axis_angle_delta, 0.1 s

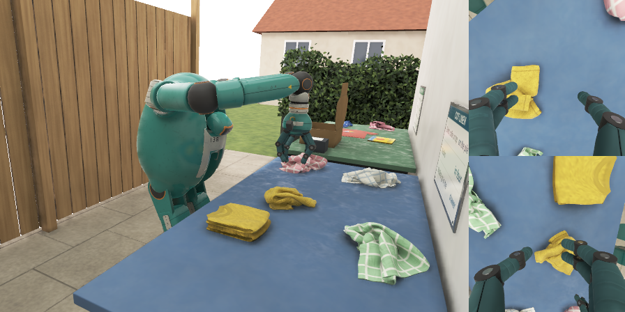R 535 -201 1027, 0 1 -100, -100 0 0, 45, tips 0 -31 145, 12 30 147, -12 30 147. L 473 51 968, 2 2 -100, 56 83 3, 95, tips 0 58 146, 12 -54 147, -12 -54 147. Base. Camera 794 -1176 1290, -42 87 -26, 89 45 4

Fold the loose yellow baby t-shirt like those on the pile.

right position: 0.0 0.0 0.0; gripper: 4.5; thumb: 0.0 0.0 0.0; index: 0.0 0.0 0.0; middle: 0.0 0.0 0.0
left position: -0.7 -0.9 -1.3; rotation: -0.11 0.09 0.99 0.4; gripper: 8.0; thumb: 0.0 -0.6 0.0; index: 0.0 1.1 0.0; middle: 0.0 1.1 0.0
base: 0.0 0.0 0.0
